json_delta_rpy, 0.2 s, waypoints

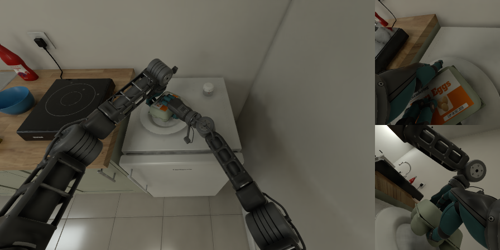R 644 230 90, 41 67 -62, 21 60 78, 62, tips 15 7 124, 21 84 126, 4 83 125, -12 78 122. L 678 262 59, -8 -34 -94, -24 -91 35, 0, tips 64 -96 79, 23 -81 105, 5 -84 111, -14 -78 106. Base. Head 15 55. Camera 229 19 608, 55 15 -82, 26 -97 0

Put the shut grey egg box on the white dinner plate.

{"right": {"position": {"x": 0.4, "y": 0.1, "z": -6.8}, "rotation": {"roll": 0.5, "pitch": 0.3, "yaw": 0.1}, "grip": 0.60, "thumb": {"thumb_x": -1.1, "thumb_y": 3.2, "thumb_z": 0.1}, "index": {"index_x": 0.0, "index_y": -2.3, "index_z": 0.1}, "middle": {"middle_x": 0.0, "middle_y": -0.8, "middle_z": 0.0}, "ring": {"ring_x": 0.0, "ring_y": 0.4, "ring_z": 0.0}}, "left": {"position": {"x": 0.6, "y": 0.2, "z": -6.2}, "rotation": {"roll": 0.2, "pitch": -0.1, "yaw": 0.0}, "thumb": {"thumb_x": 0.0, "thumb_y": 0.3, "thumb_z": 0.4}, "index": {"index_x": 0.2, "index_y": 2.9, "index_z": -1.1}, "middle": {"middle_x": -0.7, "middle_y": 0.1, "middle_z": 0.4}, "ring": {"ring_x": 0.0, "ring_y": 0.0, "ring_z": -0.1}}, "base": {"forward": 0.2, "left": -0.6, "turn_left": 0.0}, "head": {"pan": -0.2, "tilt": 0.0}}
